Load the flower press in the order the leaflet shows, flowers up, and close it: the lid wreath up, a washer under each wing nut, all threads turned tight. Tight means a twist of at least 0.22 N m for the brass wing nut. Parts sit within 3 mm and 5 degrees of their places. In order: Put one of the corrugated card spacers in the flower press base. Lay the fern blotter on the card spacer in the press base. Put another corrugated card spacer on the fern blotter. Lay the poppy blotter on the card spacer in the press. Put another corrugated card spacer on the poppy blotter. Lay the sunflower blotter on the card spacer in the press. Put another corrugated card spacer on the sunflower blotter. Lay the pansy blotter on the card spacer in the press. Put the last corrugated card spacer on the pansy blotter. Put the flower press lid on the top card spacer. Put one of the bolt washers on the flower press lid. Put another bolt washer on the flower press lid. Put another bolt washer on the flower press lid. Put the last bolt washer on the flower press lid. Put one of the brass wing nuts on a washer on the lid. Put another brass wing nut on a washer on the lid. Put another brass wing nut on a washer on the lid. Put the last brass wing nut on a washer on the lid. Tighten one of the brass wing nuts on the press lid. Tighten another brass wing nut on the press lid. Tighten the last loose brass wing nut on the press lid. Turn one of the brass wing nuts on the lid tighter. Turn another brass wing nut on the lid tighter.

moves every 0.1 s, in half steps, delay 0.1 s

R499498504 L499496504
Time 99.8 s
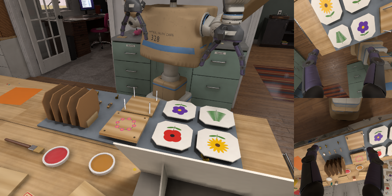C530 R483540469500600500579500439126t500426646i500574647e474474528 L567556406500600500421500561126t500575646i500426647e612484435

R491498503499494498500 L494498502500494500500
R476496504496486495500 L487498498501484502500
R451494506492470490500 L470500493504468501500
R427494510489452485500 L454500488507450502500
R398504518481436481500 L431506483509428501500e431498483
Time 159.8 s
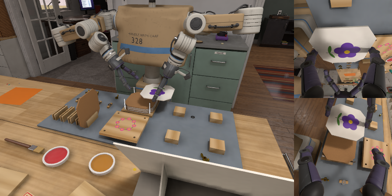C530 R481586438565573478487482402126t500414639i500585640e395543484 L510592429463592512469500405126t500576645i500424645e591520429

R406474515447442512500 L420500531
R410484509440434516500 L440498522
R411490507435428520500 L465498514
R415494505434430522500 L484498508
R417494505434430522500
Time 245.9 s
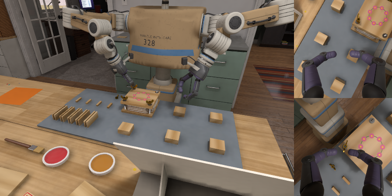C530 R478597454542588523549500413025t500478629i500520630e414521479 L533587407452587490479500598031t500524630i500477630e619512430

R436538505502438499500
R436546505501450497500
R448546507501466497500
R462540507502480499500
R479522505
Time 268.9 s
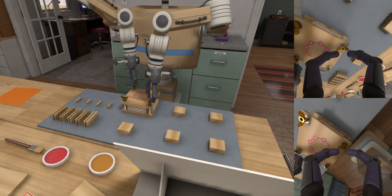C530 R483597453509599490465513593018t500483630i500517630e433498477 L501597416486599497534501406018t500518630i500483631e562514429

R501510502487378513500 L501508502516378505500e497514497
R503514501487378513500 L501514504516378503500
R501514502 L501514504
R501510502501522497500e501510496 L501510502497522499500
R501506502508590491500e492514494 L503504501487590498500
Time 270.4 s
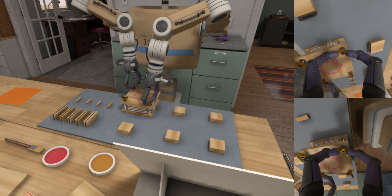C530 R483601453510599490563502578019t500483630i500518631e431505475 L501601416486599497439489422018t500518630i500483631e560508432

R501498502511614488500e492512496 L503496501484614497500e493488511
R501498502511616488500 L503498501484614497500t500499500e498500501
R501498502511616488500 L503498501484614497500e499504498
R503498501511614488500 L503498501484612497500e499504498
R501498502513616487500 L501498502484616497500e499506498
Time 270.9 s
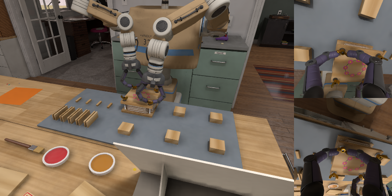C530 R483601453510599489598489484018t500482630i500517631e430508474 L501601416487599497402487516018t500518630i500483631e559504434

R501498502509592490500 L501498502487592498500
R501498502505546496500i500498499 L503496501494546500500
R503496501500514500500 L503496501
hold
R501498502
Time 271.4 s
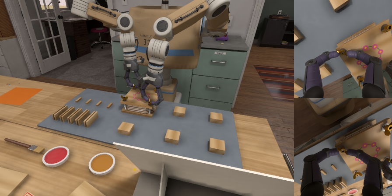C530 R483601453509599490569486429018t500482630i500517631e429510473 L501601416486599497430492571018t500517630i500483631e559504434

R501498502 Li500500499
R501498502499474503500 L501498502504474501500
R501496502494426506500 L501498502511426502500
R501494502489392510500 L503494501514392504500
R501492502487380513500i500501500e504482505 L501492502516380503500i500500501
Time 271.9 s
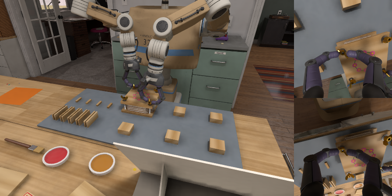C530 R483601453510599490584486447017t500482630i500516630e429510473 L501601416486599498415489552017t500517630i500483630e559506433

R501488502488378515500e508474506 L501488504516378503500t500501500
R501482502489380512500e507476508 L503484503516380503500
R503482501489380512500e505478509 L503482501516380503500
R501484502487378513500e505480509 L501484502518378502500
R501488504487378513500e506482506 L501488504518380502500
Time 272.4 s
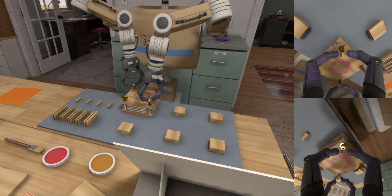C530 R483598453510599490579498561017t500483630i500517630e430504475 L501598416486599497423487437018t500518630i500483631e562511430

R501490502487378513500e508484506 L501492502516378503500
R501494502487378513500 L501496502516378503500e497514497
R501498502487380513500 L501498502516380503500e498502501
R501498502488380515500 L501498504516380503500e498502501
R503498501489380512500 L501498504516380503500e498502501
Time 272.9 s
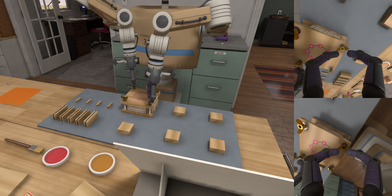C530 R483597453510599490480512597018t500483630i500517630e432499477 L501597416486599497523500403018t500518630i500483631e562514429

R503500501489378512500 L501500502516378505500e500500500
R501504502487380513500 L501504502516380505500
R501510502487376513500 L503510501518378504500e497516497
R501514502487378513500 L503514501518378502500e498524494
R501514502492432507500 L501514502509430501500
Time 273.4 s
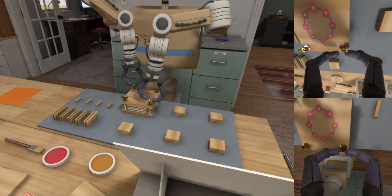C530 R483599453509599490403511523018t500483630i500517630e435497477 L501599416486599497597513478018t500518630i500483631e562516428

R499510503501524497500 L501512504496522499500
R501506504509590490500 L501506504487590498500
R501500502511612488500 L501500502484610497500
R501498502511616488500e492514496 L501496502484614497500
R501498502511616488500 L501496504484616497500
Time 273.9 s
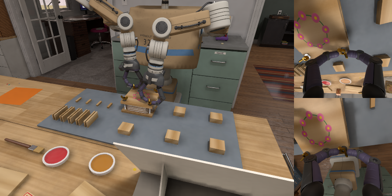C530 R483601453509599490422514561018t500483630i500517630e434500476 L501601416487599497580509441018t500518630i500483631e562517428

R501498502511616488500 L503496503484616497500e493474511
R501498502511616488500 L501498502484614497500
R501498502511618488500 L501498502484616497500t500499499
R501498502511614488500e495510497 L501496502484614497500
R501498502513614487500 L501496502484614497500
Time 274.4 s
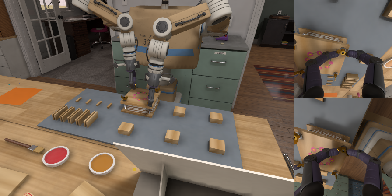C530 R483601453510599489518509598018t500482630i500517631e432504475 L501601416486599497486495401019t500518630i500483631e561510431

R503498503513614487500i500499500 L501496502484612497500t500498499
R503498503513618487500 L503496501484614497500i500501499
R501498502511618490500 L503498501484616497500
R501498502511614490500e497512497 L503498501484614497500e495498504
R501498502511616488500 L503496501482614498500t500499500e497504499
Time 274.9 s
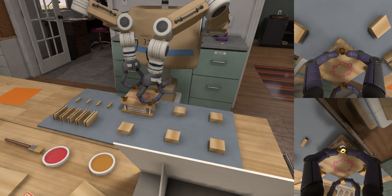C530 R483601453509599490595494532018t500482630i500518631e430507474 L501601416487599498408487464018t500517630i500483631e559504434

R501498502511614488500 L503498501484612497500e499504498
R501498502511614488500 L503498501484614497500e496502501
R501496502506566494500 L501498502491566499500e501508496
R503496501497470503500i500498499 L501496502504470501500
R503494501491404510500 L503494501513404502500
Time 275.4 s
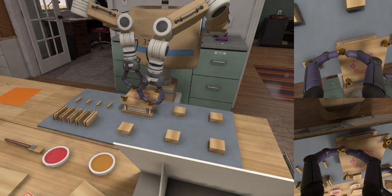C530 R483601453510599490589487456018t500482630i500518631e429510473 L501601416486599498409489540018t500517630i500483630e559505434

R501492502489382512500 L503492503516380503500
R501488502487378513500i500501500e504480507 L501488504516378503500t500501500
R501484502487378513500e508472510 L501484502516378503500
R501480502487376513500 L501482502516378503500
R503482501487378513500 L501482502516378503500
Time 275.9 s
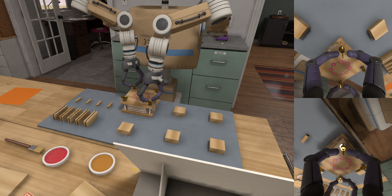C530 R483599453510599490581498558018t500483630i500517630e430505475 L501599416486599497423488437017t500517630i500483630e561510431

R501488502488378515500 L503488501516378503500
R501494502490380514500e508484504 L501494502516380505500
R501496502489376512500 L501498504518378504500e499508498
R503496501487380513500 L501498504518380502500e493496504
R501498504487380513500 L501496504516380503500
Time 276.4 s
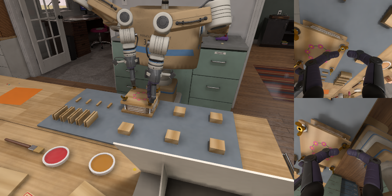C530 R483597453509599490484511598018t500483630i500517630e432500477 L501597416486599497522501402018t500518630i500483630e563515429

R501498504487378513500 L503498501516376503500e497506499
R501500502487376513500 L503502501518376504500e496500501
R501504502487378513500 L501504502516380503500
R501510502487378513500e513494500 L501508504516378503500e496512499
R503514501489382512500 L501514502516380503500e497518497
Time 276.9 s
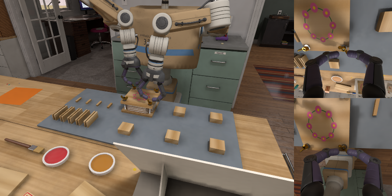C530 R483598453509599490404512526018t500483630i500517630e434497477 L501598416487599497597512479018t500518630i500483630e562515428

R501514502 L501514502510432503500e500524494
R500510500501522497500 L501512504498522501500e499510498
R501504502508590491500 L501504502487590498500
R501500504511614488500 L501500502484614497500
R501498502511614488500 L503496501484614497500
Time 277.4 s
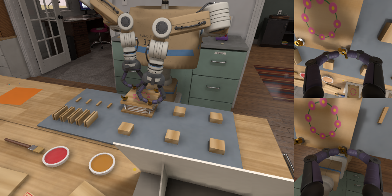C530 R483601453509599490404511526018t500483630i500517630e436498476 L501601416486599497597513479018t500518630i500483630e562517428

R501498502511618488500e490516495 L503498503484616497500
R501498502511616488500 L501498502484614497500
R501498502511616488500 L501498502484614497500i500500501e490472514
R501498502511616488500i500499500 L501496502484612497500
R501498502513618487500e494514496 L501496502484616497500
